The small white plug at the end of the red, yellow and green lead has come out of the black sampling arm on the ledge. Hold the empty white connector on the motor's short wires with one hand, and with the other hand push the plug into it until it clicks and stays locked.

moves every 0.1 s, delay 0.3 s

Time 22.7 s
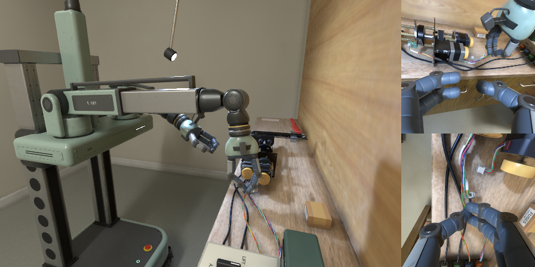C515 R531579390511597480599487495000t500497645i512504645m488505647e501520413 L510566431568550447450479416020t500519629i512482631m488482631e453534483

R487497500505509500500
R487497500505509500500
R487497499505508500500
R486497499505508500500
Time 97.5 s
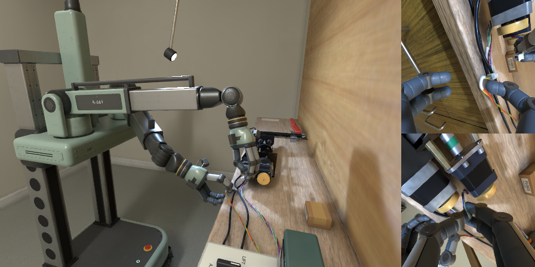C515 R536577406519593470557465426000t500498644i512501646m488502645e500521431 L520596407585548477531421447047t500533630i512469631m488469631e457560443

Lt500497499
hold
hold
L499499501500501500500
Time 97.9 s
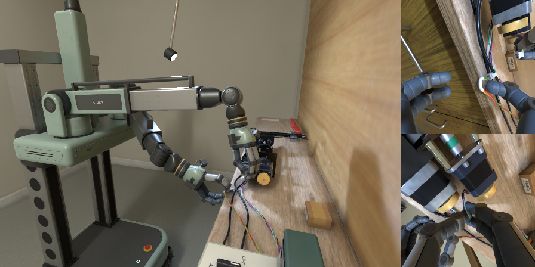C515 R536577406519593470557465426000t500498644i512501646m488502645e500521431 L519596407585548477531421447047t500533630i512469631m488469631e456560443

L498499501500502500500t500496499
L497499501500504500500
L497499501500505500500
L497500501500507500500
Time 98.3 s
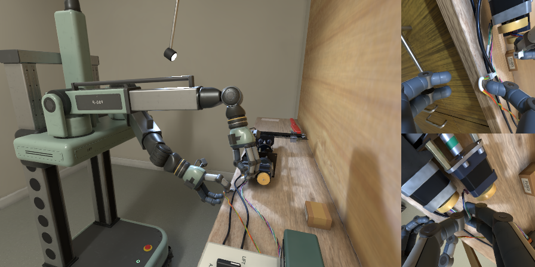C515 R536577406519593470557465426000t500498644i512501646m488502645e500521431 L519596407584548476530421447047t500533629i512469631m488469631e456560443

L497501501500508500500
L497501501500508500500t500499500
L497499501500508500500t500502501
L498499501500509500500
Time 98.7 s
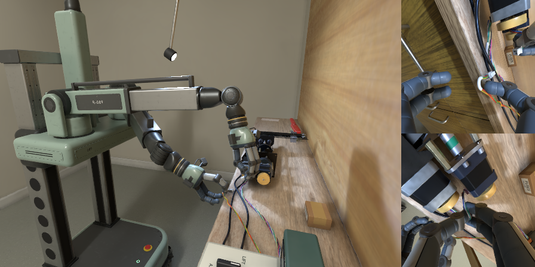C515 R536577406519593470557465426000t500498644i512501646m488502645e500521431 L518596407583548471527421445044t500530629i512469631m488469631e456560446

L499499501500509500500
L500500501500507500500
L500499501500504500500
L499499501500502500500
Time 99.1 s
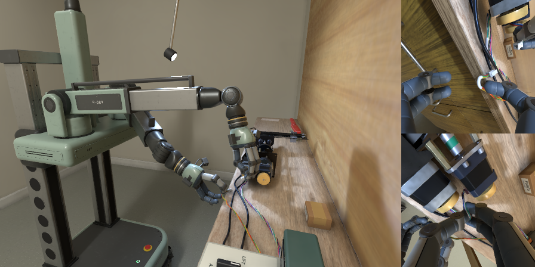C515 R536577406519593470557465426000t500498644i512501646m488502645e500521431 L517596407579548462521421443045t500531630i512469631m488469631e456560450

hold
hold
L500499500
hold
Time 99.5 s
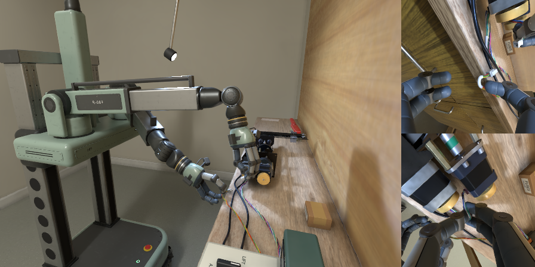C515 R536577406519593470557465426000t500498644i512501646m488502645e500521431 L517597407577548459518421442045t500532630i512469631m488469631e457560453

hold
L500498499497499501500
L500497498494497502500t500498500
L500496497490495503500t500496499i500502499m500502499
L500496496489493503500t500495500i500505500m500505500
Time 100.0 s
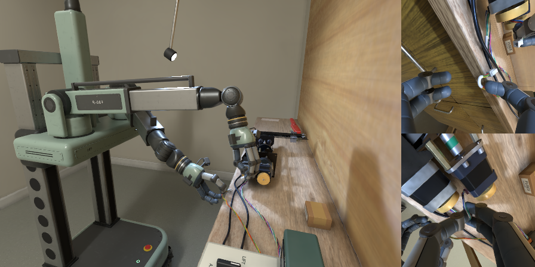C515 R536577406519593470557465426000t500498644i512501646m488502645e500521431 L517597407577548459518421442045t500532630i512469631m488469631e457560453

L501496496488493503500t500496500
L501496496488493503500t500496500i500504500m500505500
L502496497488493503500i500505500m500505500
L502496497488493503500t500498500i500505500m500505500
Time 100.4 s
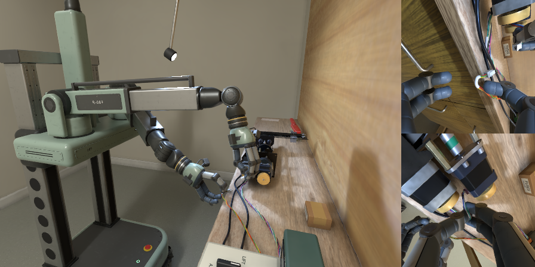C515 R536577406519593470557465426000t500498644i512501646m488502645e500521431 L517596406578546458523416451041t500529629i512471630m488471630e457560453

L502496498488493503500t500498500i500505500m500505500
L501496498489493503500t500503500i500505500m500505500
L501497499491495503500i500505500m500505500
L501497499494496502500t500499500i500501500m500501500
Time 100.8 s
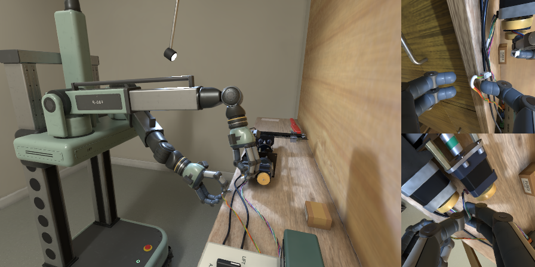C515 R536577406519593470557465426000t500498644i512501646m488502645e500521431 L517594405580543458530411466031t500525629i512477630m488477631e456561451

L501498500496498501500t500492497i500504498m500504498
Lt500493500i500502500m500502500
Lt500495501
Lt500497501i500502501m500502501
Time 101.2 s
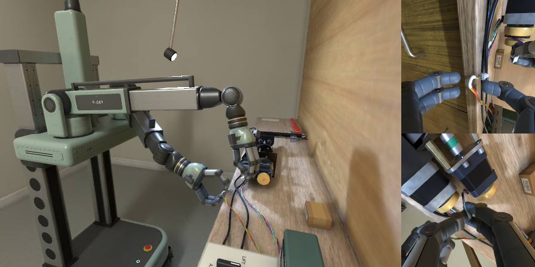C515 R536577406519593470557465426000t500498644i512501646m488502645e500521431 L518594404581541459535409478028t500527630i512482630m488482630e456561450

Lt500496501
Lt500498498i500502499m500503499
L500498500t500498500i500501500m500501500
Lt500497498i500503499m500503499
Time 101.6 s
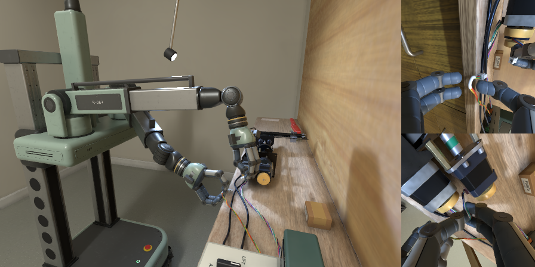C515 R536577406519593470557465426000t500498644i512501646m488502645e500521431 L518593404582541459536409480018t500519630i512484630m488484630e456561450

Lt500501501i500499501m500499501
Lt500500501i500499501
hold
Lm500499500
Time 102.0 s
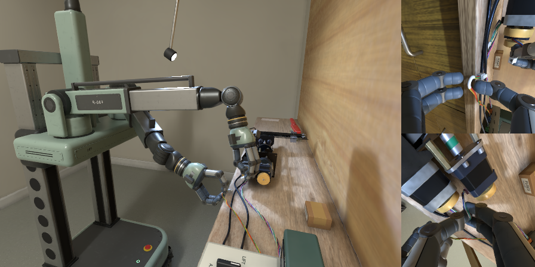C515 R536577406519593470557465426000t500498644i512501646m488502645e500521431 L518593404581541459536409480013t500516629i512486630m488486630e456561450

hold
hold
hold
Lt500495500i500505500m500505500
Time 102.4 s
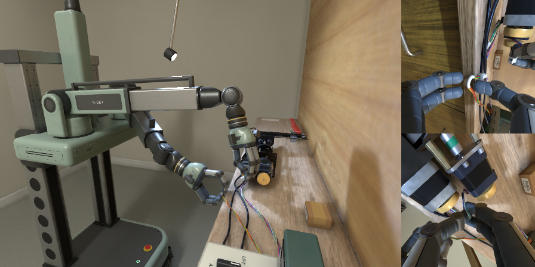C515 R536577406519593470557465426000t500498644i512501646m488502645e500521431 L518593404581541459536409480014t500516630i512485631m488485631e456561450

L501498500
L501497500t500495500i500505500m500505500
L502497500t500496500i500505500m500505500
Lt500496500i500505500m500505500
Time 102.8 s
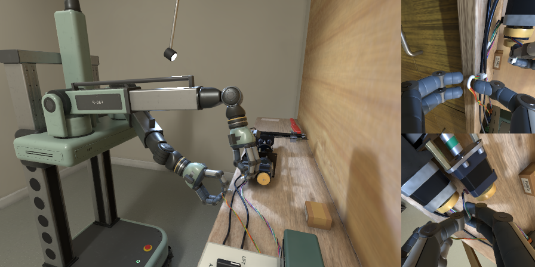C515 R536577406519593470557465426000t500498644i512501646m488502645e500521431 L518593404581541459536409480013t500515630i512486631m488486631e456561450

Lt500496500i500505500m500505500
L499498500500499500500t500496500i500505500m500505500
L498498500500498500500t500495499i500506499m500506499
L496498499500497500500t500500499i500506499m500506499
